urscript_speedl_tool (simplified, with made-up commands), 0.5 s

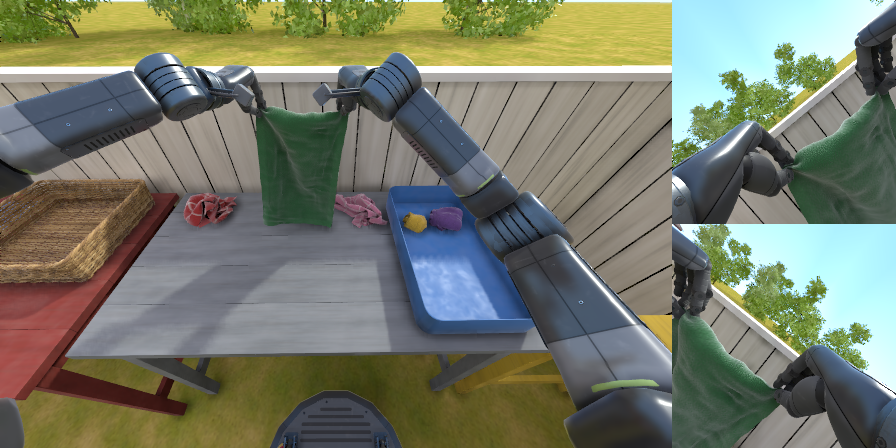R 18 189 584, -16 79 60, -20 -62 76, 0, tips 15 40 124, 22 53 126, 3 51 125, -13 47 121, -28 49 109. L -185 189 583, 16 79 60, -21 62 -76, 2, tips 12 -35 124, 22 -52 126, 9 -52 127, -13 -47 121, -28 -49 109. Base. Head 0 43. Camera 1387, 0 71 70, 100 0 0

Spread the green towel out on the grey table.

right: speedl(in_tool([0.017, 0.059, 0.015, 0.00, 0.00, 0.00]), a=5)
right: rq_move(255)
right: set_thumb([0.000, 0.000, 0.000])
right: set_index([0.000, 0.000, 0.000])
right: set_middle([0.000, 0.000, 0.000])
right: set_ring([0.000, 0.000, 0.000])
right: set_little([0.000, 0.000, 0.000])
left: speedl(in_tool([-0.029, -0.012, 0.059, 0.00, 0.02, -0.01]), a=5)
left: rq_move(255)
left: set_thumb([0.000, 0.000, 0.000])
left: set_index([0.000, 0.000, 0.000])
left: set_middle([0.000, 0.000, 0.000])
left: set_ring([0.000, 0.000, 0.000])
left: set_little([0.000, 0.000, 0.000])
set_base([0.000, 0.000, 0.000])
set_head([0.00, 0.00])
